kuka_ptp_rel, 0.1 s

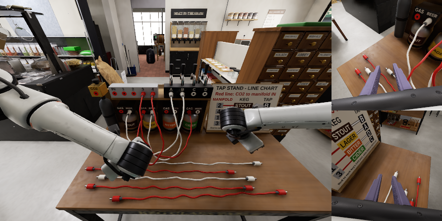R joints 109 44 -120 116 -115 102 -34, 469 -354 144, 26 -64 -72, -95 -29 -9, 30. L joints 106 20 -119 127 -114 102 -21, 426 194 122, 50 49 -71, 77 -63 10, 40. Torso joints 347. Base. Head 0 35. Camera 158 0 533, 82 0 -57, 0 -100 0

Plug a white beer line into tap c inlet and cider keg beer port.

R: PTP_REL {A1 -2.33, A2 0.16, A3 -1.13, A4 -3.65, A5 0.07, A6 -0.57, A7 0.70}
L: PTP_REL {A1 -1.89, A2 -1.94, A3 -1.14, A4 -4.75, A5 1.06, A6 -0.74, A7 -0.37}
SET_torso({t1 1.4})
